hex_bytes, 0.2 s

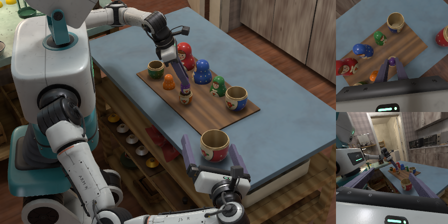R 80 933 950, -15 7 99, 91 39 11, 128. L 27 1100 1463, 37 93 1, 3 0 -100, 24. Camera 1214, -2 65 76, 100 3 0

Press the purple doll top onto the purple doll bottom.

8008008008008008000007D08018827FE80D7FFE75
